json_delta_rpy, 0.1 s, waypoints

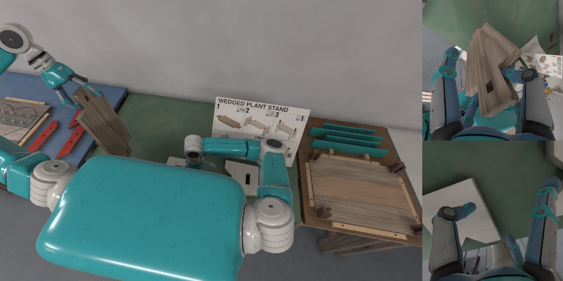R 290 -29 62, 0 -1 -100, -89 -46 1, 78, tips 0 -45 123, 94 0 110, 0 46 123, -96 0 108. L 319 343 414, 0 -42 -91, 100 0 -1, 50, tips 0 31 122, 75 0 122, 0 -32 122, -75 0 122. Base. Camera -87 -145 878, 57 8 -82, 18 -98 2

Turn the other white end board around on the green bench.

{"right": {"position": {"x": -8.4, "y": 53.9, "z": -0.5}, "rotation": {"roll": 0.2, "pitch": -0.2, "yaw": -17.4}, "grip": 0.63, "thumb": {"thumb_x": 0.0, "thumb_y": -0.2, "thumb_z": 0.0}, "index": {"index_x": 2.8, "index_y": 0.0, "index_z": -3.0}, "middle": {"middle_x": 0.0, "middle_y": 0.1, "middle_z": 0.0}, "ring": {"ring_x": 0.7, "ring_y": 0.0, "ring_z": -0.1}}, "left": {"position": {"x": 0.3, "y": 0.2, "z": 1.7}, "rotation": {"roll": -0.2, "pitch": -0.1, "yaw": 0.0}, "grip": 0.28, "thumb": {"thumb_x": 0.0, "thumb_y": -24.0, "thumb_z": -10.4}, "index": {"index_x": 0.3, "index_y": 0.0, "index_z": -0.3}, "middle": {"middle_x": 0.0, "middle_y": 34.4, "middle_z": -17.3}, "ring": {"ring_x": 0.1, "ring_y": 0.0, "ring_z": 0.1}}, "base": {"forward": 0.0, "left": -0.1, "turn_left": 0.1}}
